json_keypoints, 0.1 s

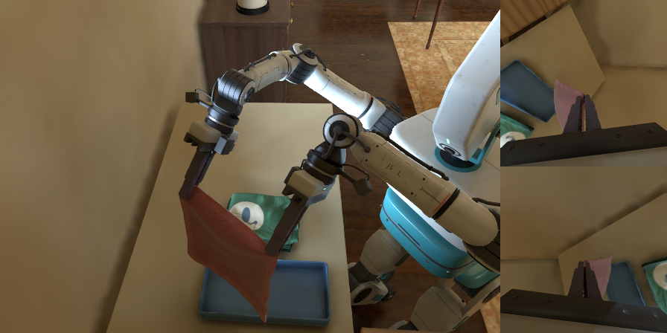R 652 -229 1107, 63 16 -76, -68 -35 -64, 3. L 560 -1 1119, 63 14 -76, 68 37 63, 8. Base. Camera 778 371 1790, -30 -63 -72, -88 47 -5
{"right": {"points": [576.6, -248.0, 1198.7, 659.7, -224.5, 1114.6, 644.0, -232.7, 1099.9]}, "left": {"points": [483.9, -17.8, 1210.0, 569.4, 3.9, 1127.5, 550.5, -6.3, 1109.9]}, "base": [0.0, 0.0, 0.000]}

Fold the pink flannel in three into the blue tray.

{"right": {"points": [582.4, -239.0, 1196.4, 662.0, -212.8, 1109.9, 648.1, -221.5, 1097.0]}, "left": {"points": [474.1, -19.6, 1209.2, 555.2, 6.5, 1123.8, 538.0, -4.5, 1108.0]}, "base": [-0.4, 0.0, 0.000]}
